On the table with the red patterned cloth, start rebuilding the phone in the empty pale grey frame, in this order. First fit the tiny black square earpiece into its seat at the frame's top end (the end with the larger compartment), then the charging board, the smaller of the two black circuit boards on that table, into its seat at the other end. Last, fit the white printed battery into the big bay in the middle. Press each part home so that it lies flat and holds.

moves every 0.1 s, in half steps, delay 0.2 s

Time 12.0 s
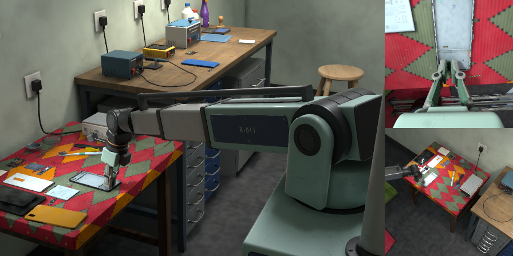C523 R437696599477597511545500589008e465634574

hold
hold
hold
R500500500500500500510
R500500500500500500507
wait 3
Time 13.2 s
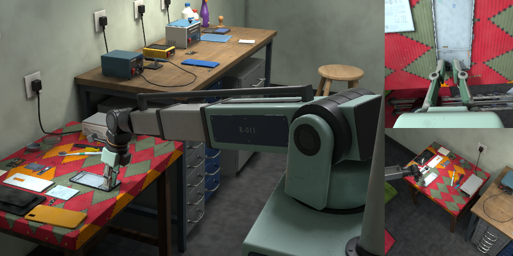C523 R437695599477597511545500589015e465633574

hold
R500500500
hold
hold
R500500500500500500485
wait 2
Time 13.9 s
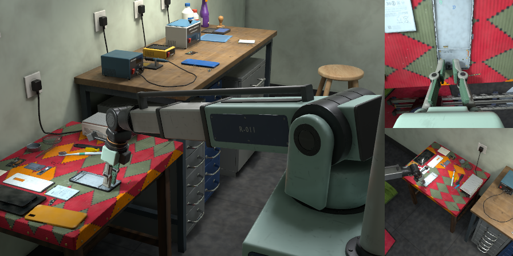C523 R437694598477597511545500589015e465632574

hold
hold
hold
R500504502
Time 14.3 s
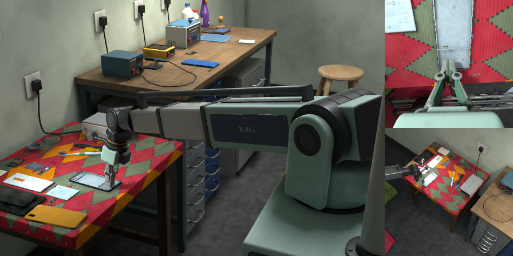C523 R437694598477597511545500589000e465632574

R497510503500500502500
R497516503
R498520502
R500522502502500502500
R500526502
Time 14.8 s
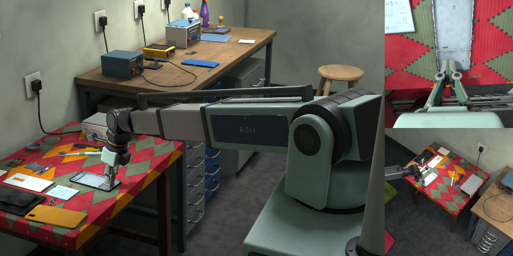C523 R436696599476597511545501589000e465633574

R500528502
hold
hold
R498528502
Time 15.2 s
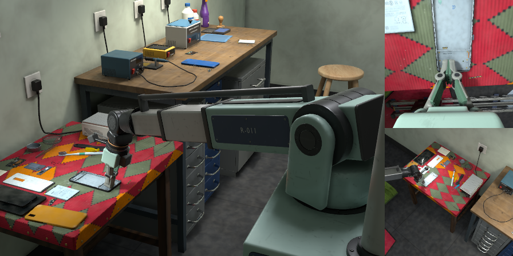C523 R436696599475596512545501589000e466634574

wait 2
R500518502
R500508500
R500506500
R502504500
R502504498
R502502498
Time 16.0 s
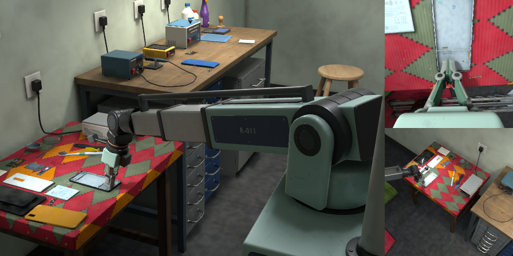C523 R436696599475596512545501589000e466634574

R502498498
R502494498498500498510
R502490500498500500509
R502486500
hold
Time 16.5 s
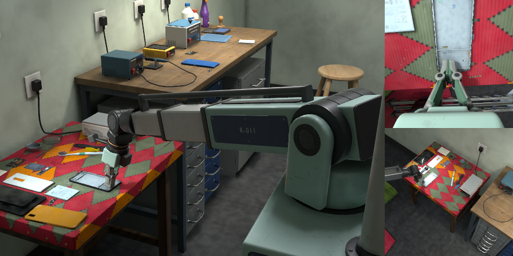C523 R437695598476596511545501589006e466633574

R500494500
hold
hold
hold
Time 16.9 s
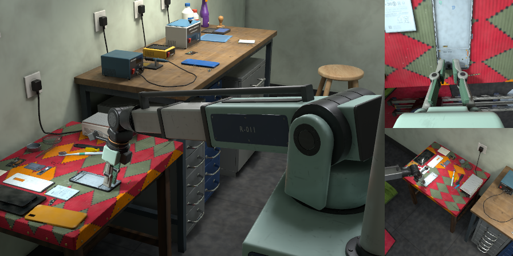C523 R437694599475596511545501589015e466632574

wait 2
R500488500
R496474499500494500500
R485466493502466500500
R474466488502432500500
R464472484502402500500
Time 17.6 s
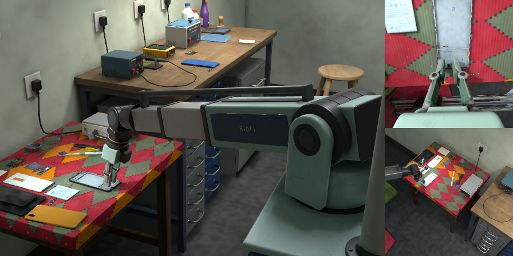C523 R437691598475596511544501590015e466629574

R463480482500388502500
R463486482500382502500
R465488482500380502500
R465490482500380502500
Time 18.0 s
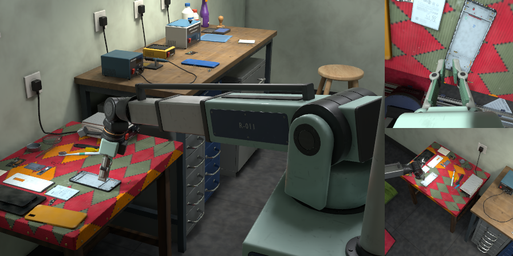C523 R432687596473596500502500600015e463627578

R467492481498380502500
R467494481498380502500
R469496481498380502500
R469496483498380502500
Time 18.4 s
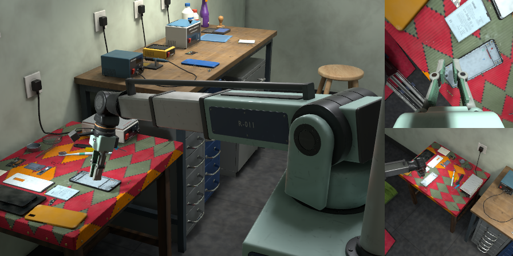C523 R426685593478596483439500579015e455625585

R469496483498380502500
R469496483498380502500
R469498481498382500500
R471498484498382500500
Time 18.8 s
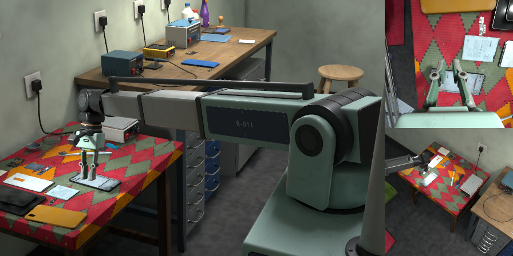C523 R421685590496596471401500515015e438625589

R471500484498382500500
R471500484498380500500
R469500483498380498500
R469500483498380498500
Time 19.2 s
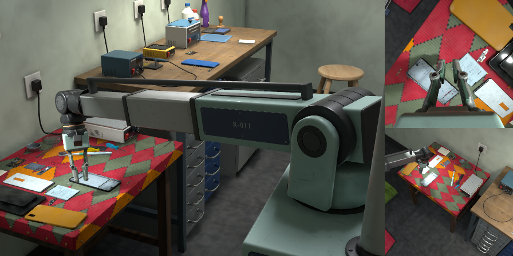C523 R416684587515595474413500450015e424625584

R469502483498380498500
R469502483498380498500
R469504483498380498500
R467504483500382498500
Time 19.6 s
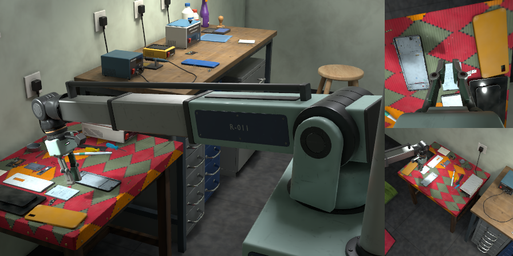C523 R411684585528595487456500410015e415626577

R467504483500382498500
R465506482500382498500
R465506482500380498500
R465508482502382498500
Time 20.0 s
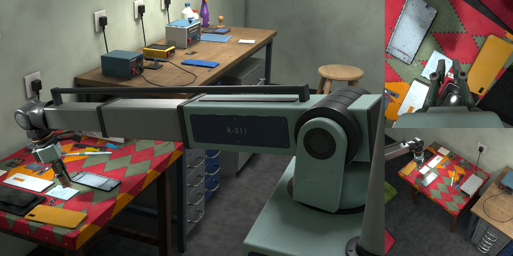C523 R406685582532595507521500402015e408626564

R463510480502384498500
R466518478502396498500
R468524479502412498500
R479528485500442500500
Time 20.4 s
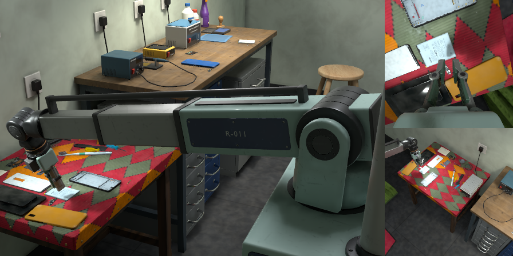C523 R400687579519594528582500443015e410628549

R487528493500468500500
R496520499
hold
hold
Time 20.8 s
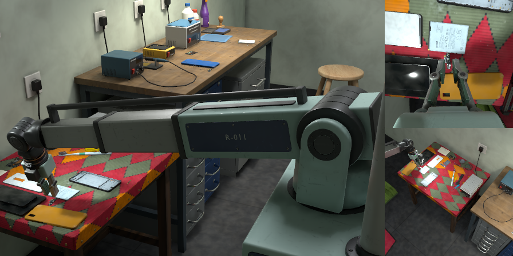C523 R396691576510594533596500472015e412632545

hold
R500512500
R500524500500502502500
R500530500
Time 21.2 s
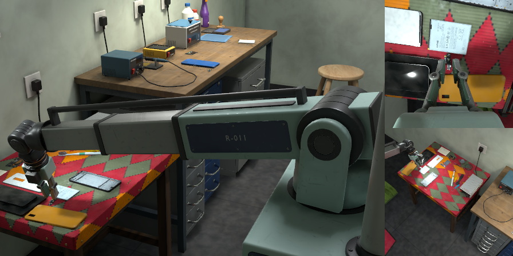C523 R396692576509594533596500473015e412632545

R502528500
hold
R500508502
hold
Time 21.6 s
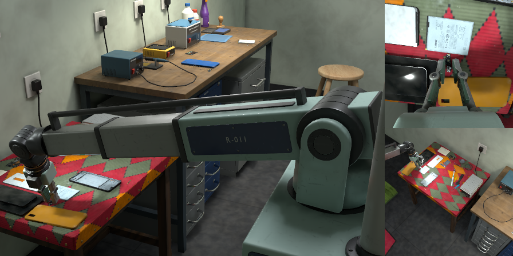C523 R396696576509594533596500472015e412636546

R500502502500500500494
hold
hold
hold
hold
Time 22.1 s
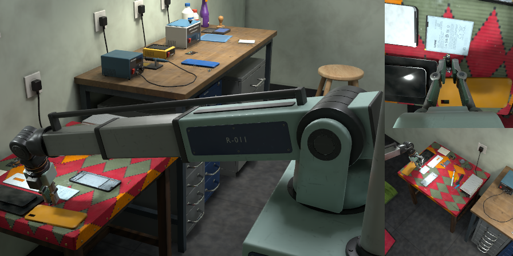C523 R396696576509594533596500472010e412636546

hold
R500490500
R500474502500504500500
R502456511498522500500
R505446524498546500500
R509454537498574502500
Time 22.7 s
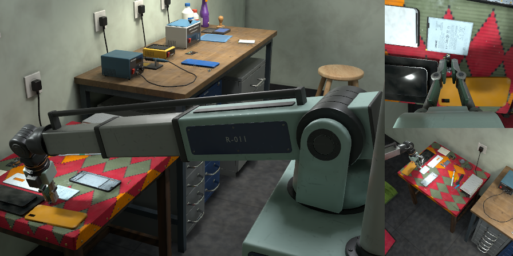C523 R396694577509594533596501471010e412635546

R511464543498596502500
R511474545497610503500
R513482546495616503500
R512486548497618503500
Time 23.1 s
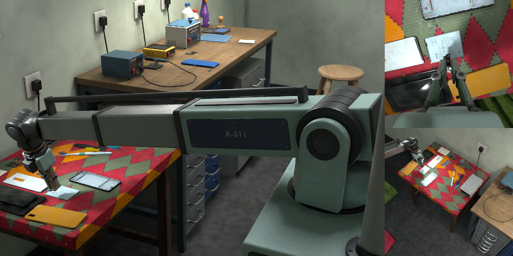C523 R398687583522595523571501429010e406628557

R513490546497618503500
R511494545499618504500
R511496545499618504500
R513496546501618504500
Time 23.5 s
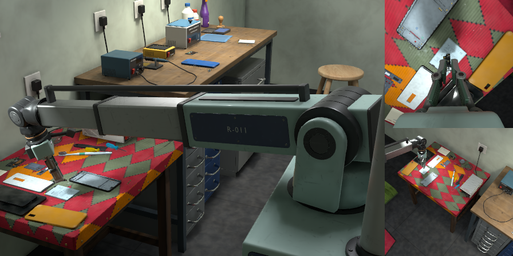C523 R400685591529596504512500401010e403626574

R513498546501618504500
R513498546503616505500
R513500546503616503500
R512502548503616503500
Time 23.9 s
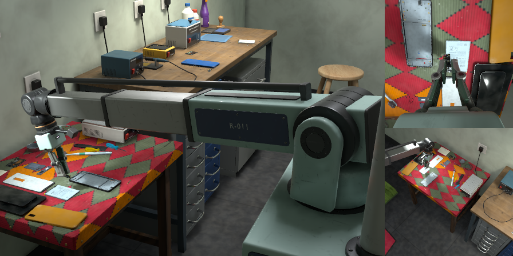C523 R401684597524596488455500411009e406625586

R512504548503618503500
R512506548503618503500
R514508548504618501500
R516512548504616501500
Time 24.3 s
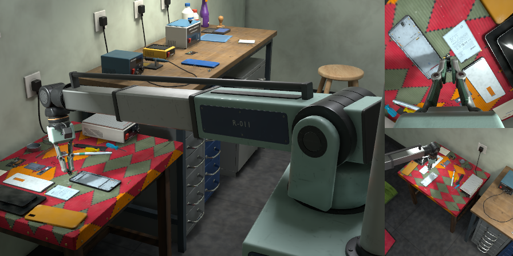C523 R404685606509597478407500464009e416625601

R516516550504610499500
R515524546504596499500
R512532539504576499500
R509534524502548500500
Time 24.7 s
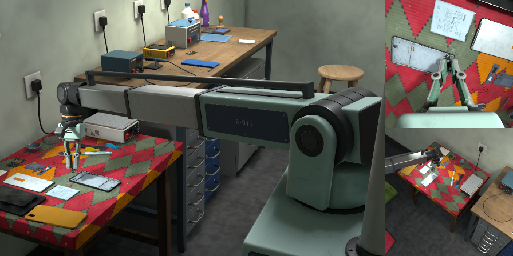C523 R406687614495598479403501526009e426627608

R504530511502524500500
R501520504
hold
hold
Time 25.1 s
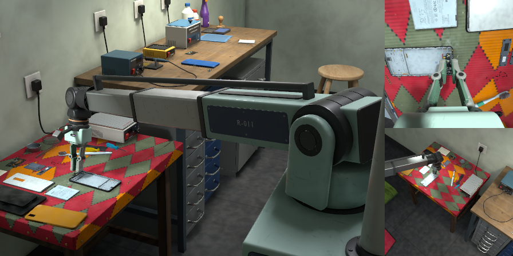C523 R407692617491598481411500546009e429631609

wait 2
R500506500500502502500
R502510500500506502500
R502514502
R502512502500504502500
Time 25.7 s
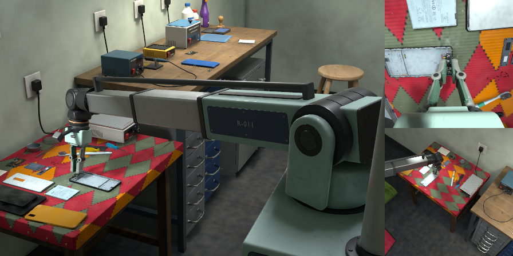C523 R407693617491598482411500546009e429632609

hold
R500504500500500500505
hold
hold
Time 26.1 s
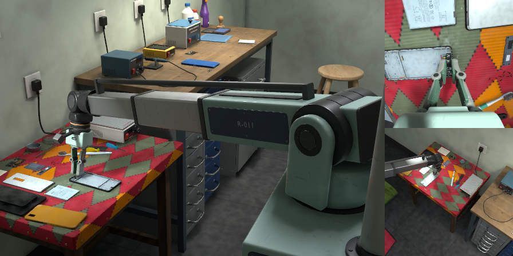C523 R407695617489598482412499548009e430634610

hold
hold
R500498500
R500496500
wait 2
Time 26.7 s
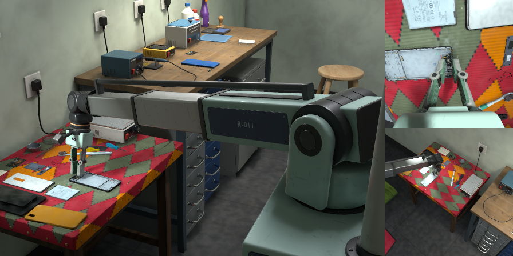C523 R407695617489598482412500548015e430633609

hold
R500494500500492502500
R500490498498482502485
R503486497493456503500
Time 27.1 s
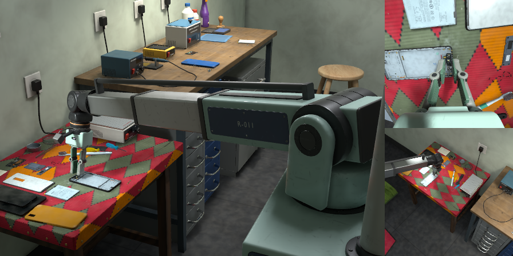C523 R407694617489598482412500548015e430633609

R503488495491428502500
R505490495487402503500
R505494495485386501500
R505496497484380499500
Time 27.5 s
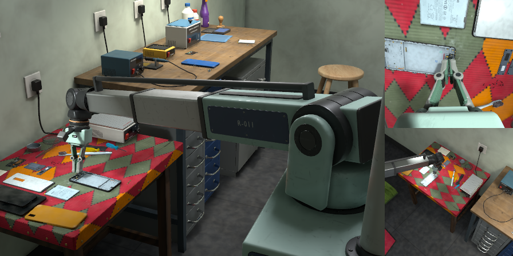C523 R408692616495597475401499516000e427632612

R503500497484376497500
R502502498485378493500
R500506498488382491500
R500510500490394490500
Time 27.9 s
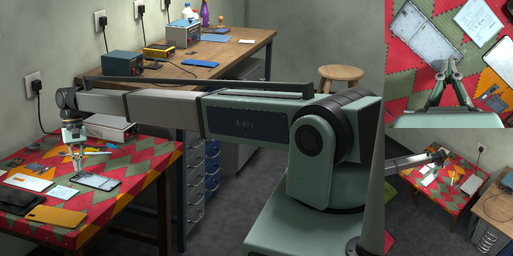C523 R409692616516594471413499450000e416633615

R500514500491412492500
R498518498495442495500
R500518500
R500520498
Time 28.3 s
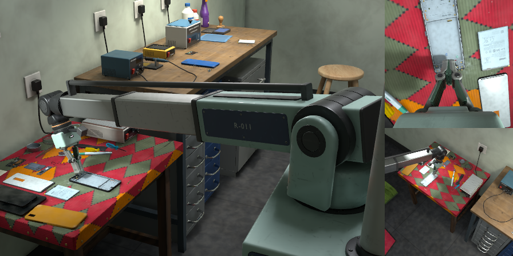C523 R409694616534592479450499413000e407636611

R502522498
R502524498
R502528498
R502528498
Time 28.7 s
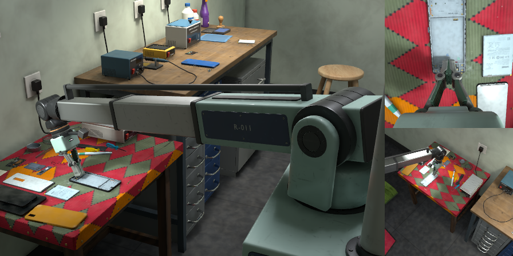C523 R409696616535592481454499411000e406638610

hold
R502528498
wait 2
R502516498
R502502498
R503478497
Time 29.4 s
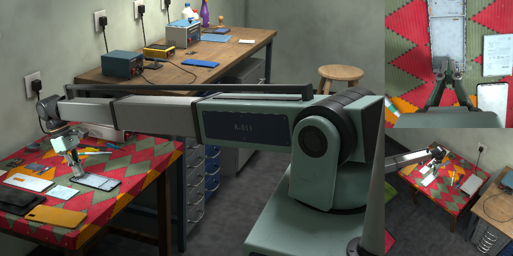C523 R409696616535592481455499411000e406639610

R500452490
R489434463503500505500
R477436434508498512540
R470458408510498519540
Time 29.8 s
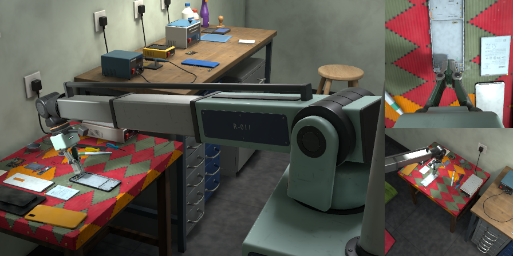C523 R409690614535592481454499411000e406633608

R472478400512496521540
R475500405512496521540
R479514418510498519540
R483526437507498514529
